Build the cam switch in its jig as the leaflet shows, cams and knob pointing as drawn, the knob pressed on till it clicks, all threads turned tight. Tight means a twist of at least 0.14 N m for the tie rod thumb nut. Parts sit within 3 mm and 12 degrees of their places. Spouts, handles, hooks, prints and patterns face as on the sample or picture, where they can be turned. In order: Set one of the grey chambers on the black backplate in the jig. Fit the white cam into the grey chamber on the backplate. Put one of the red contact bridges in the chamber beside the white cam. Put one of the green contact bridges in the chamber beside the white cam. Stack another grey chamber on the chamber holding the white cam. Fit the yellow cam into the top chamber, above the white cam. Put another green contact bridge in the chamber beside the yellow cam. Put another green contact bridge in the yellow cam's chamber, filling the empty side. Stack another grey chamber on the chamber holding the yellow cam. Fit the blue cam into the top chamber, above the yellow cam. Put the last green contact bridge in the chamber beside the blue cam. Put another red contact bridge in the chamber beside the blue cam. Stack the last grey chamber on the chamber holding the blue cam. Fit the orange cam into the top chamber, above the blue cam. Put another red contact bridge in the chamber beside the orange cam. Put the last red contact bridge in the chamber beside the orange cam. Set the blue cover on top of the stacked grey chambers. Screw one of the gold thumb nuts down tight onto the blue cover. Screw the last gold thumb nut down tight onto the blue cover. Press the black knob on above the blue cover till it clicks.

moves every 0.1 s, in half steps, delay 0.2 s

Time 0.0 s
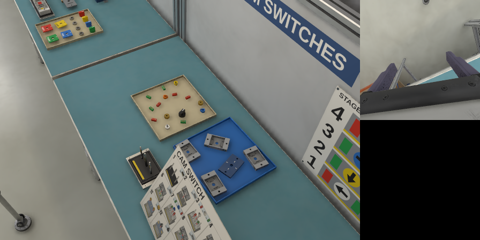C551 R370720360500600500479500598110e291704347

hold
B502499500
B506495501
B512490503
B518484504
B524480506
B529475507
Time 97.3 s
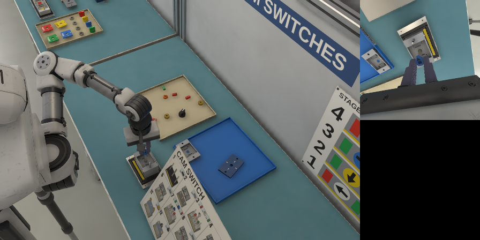C551 R466760428500600501405500469017e388703474

R500514500
R500518500
R500528500
R500540500
R500546500
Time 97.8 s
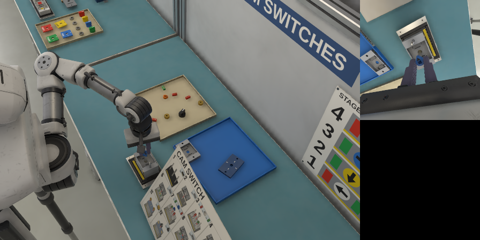C551 R466763428500600501405500470017e388704475

R500544500
R500532500
R500520500
R500510500
hold
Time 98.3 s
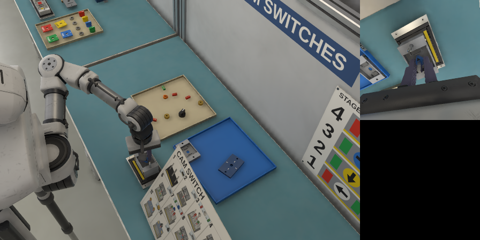C551 R466773428500600501405500470017e390709476

hold
R500502500500500500510
R500502500500500500505
hold
hold
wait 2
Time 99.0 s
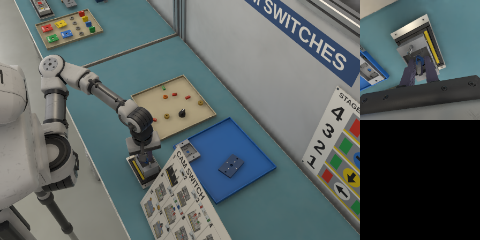C551 R466775428500600501405500470023e390709477

R500490500
R500474500
R500452500
R500432500e491470490
R503428519500508500500e485476490
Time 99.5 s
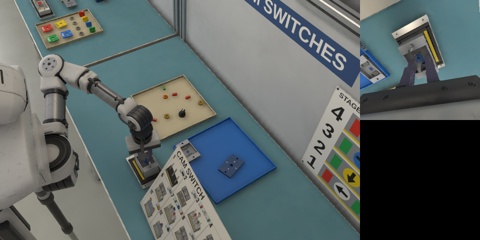C551 R466771428500600501405501470022e390708476

R508440550500520500500
R513464582500532500478
R514490600500542500500
R516508607500546500500e484544509
R516516612500546500500
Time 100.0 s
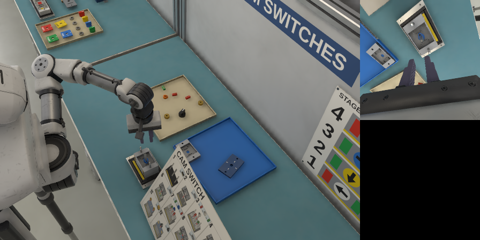C551 R468757440501600501401501486022e385707475

R516520612502546501500
R516522612502546501500
R517522610502546501500e506528507
R517524610503544499500e509522506
R517522610503544499500e517522507
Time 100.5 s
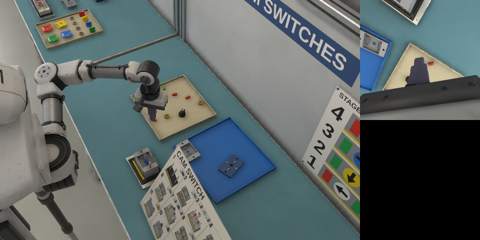C551 R471761469500600500404500528000e383719477

R518524612502546501500e525520508
R518524612502546501500e529516507
R517524610503546499500e536512508
R517522610503546499500e540510507
R518522612503546499500e546512508
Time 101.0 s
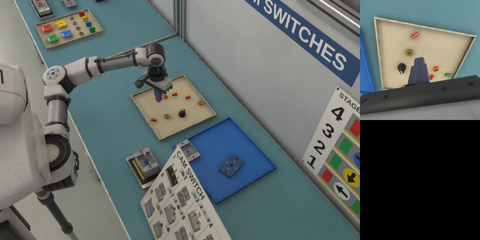C551 R475767498499600500423500564000e388724479

R519526611503546499500e554510506
R516532605503544499500e557510503
R514534589502538501500e556510500
R512530567502528501500
R509524542503516499500
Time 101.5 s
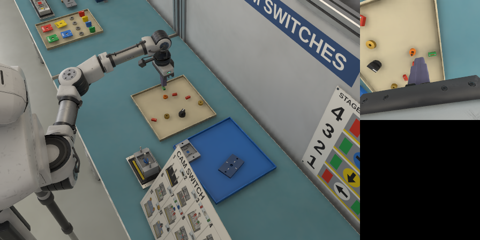C551 R479773526500600500454500589000e400727481

R505514519503508499500
hold
hold
R500500500
R500500500500498500525
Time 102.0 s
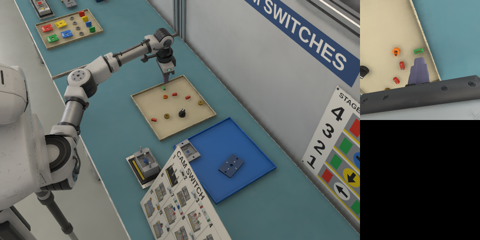C551 R480777534500600500465499594000e408729481

hold
R500500500500500500500
hold
hold
hold
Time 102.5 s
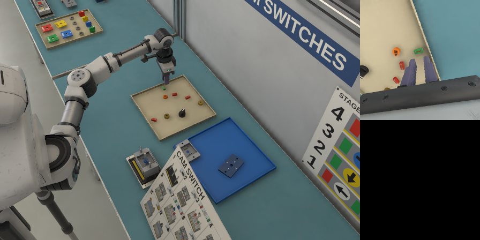C551 R480777534500600501464499593024e408729481

R500506500500498500500
R497516497500496500500
R495524496500492500500
R493528495500490500500
R495528496500492500500
R497526497
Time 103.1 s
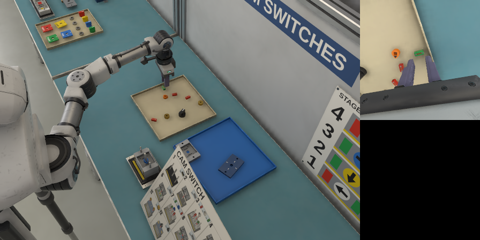C551 R480779533500600501462499593025e406731481

R500518500
R500510500
R500508500500500500493
R500502500
hold
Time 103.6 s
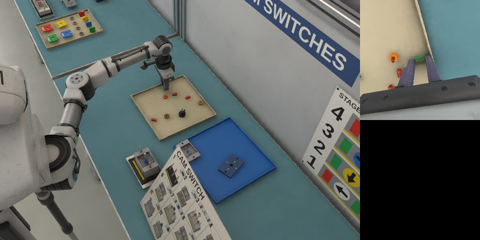C551 R479785533500600501458499591025e405734481

hold
hold
R500500500500500500496
R500500500
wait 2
R500480500
R500460496500502500500e498472499
R496440477500510500500
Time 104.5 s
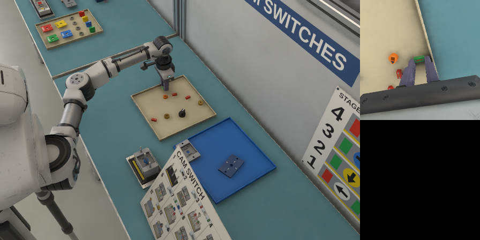C551 R479785533500600501458499591021e405734481

R492432454500520500500
R489446429500530500500
R487466413499536502500
R485478408497538501500e450494495
R485480406497538501500e453492494
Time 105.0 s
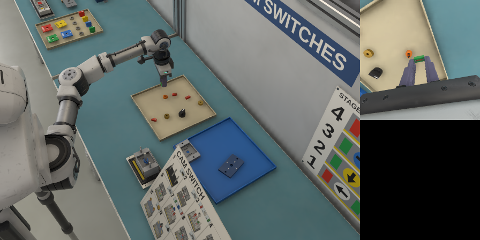C551 R478772524500600502470498596021e399727481

R484480405498540499500e457494494
R485480406497540501500e461478491
R485480406497540501500e468462489
R486478404497540501500e476466490
R486480404498540499500
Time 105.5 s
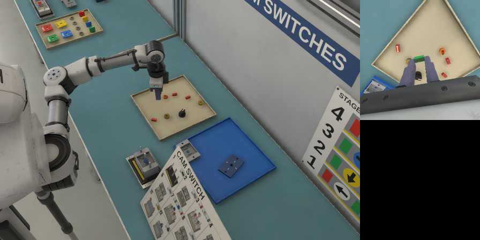C551 R474767502500600501502499600021e387724479

R485480406498538499500
R485480406500538500500e487488495
R486480404499540502500e489458489
R485480406497540501500e492454488
R485480406497540501500e498476495
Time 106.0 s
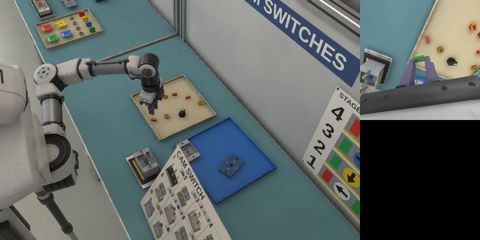C551 R470761475500600501540499592021e382719477

R487482407498540499500e506494500
R487486407498540499500e512498503
R487492407498538499500e518496503
R487502409497538501500e526500506
R487520418497534501500e527508508
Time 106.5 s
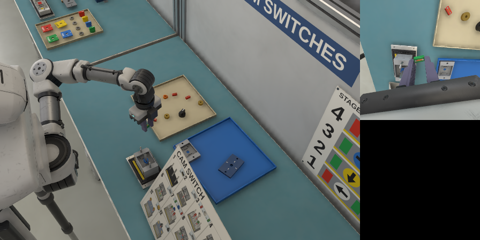C551 R467756450500600501570500571021e382713476

R490538434498528499500e522518509
R494550461500516500500e513524510
R499554487e506524507
R501546498
R500532500
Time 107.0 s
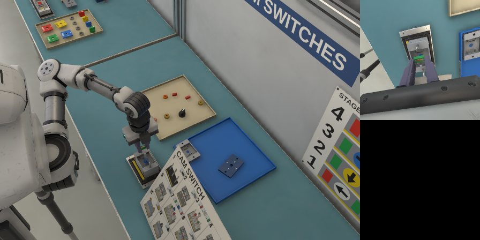C551 R464763431500600500586500550021e387715478

R500516500
hold
hold
R500500500
hold
